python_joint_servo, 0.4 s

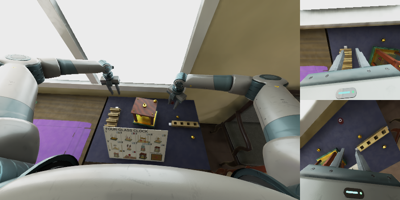R joints 74 33 -99 102 -107 76 -61, 564 -139 976, 0 1 -100, -72 -69 0, 46. L joints 85 42 -113 82 90 -63 -133, 657 332 977, 0 0 -100, 11 -99 0, 46. Torso joints 920. Base. Camera 131 6 1635, 58 4 -81, 7 -100 0
right.servo_j([1.297, 0.568, -1.730, 1.782, -1.867, 1.318, -1.068])
right.gripper.move(0.046)
left.servo_j([1.481, 0.736, -1.977, 1.440, 1.565, -1.097, -2.313])
left.gripper.move(0.046)
torso.move(0.920)
base.move(0.000, 0.000, 0.000)

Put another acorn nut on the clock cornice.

right.servo_j([1.207, 0.636, -1.826, 1.683, -1.944, 1.145, -1.613])
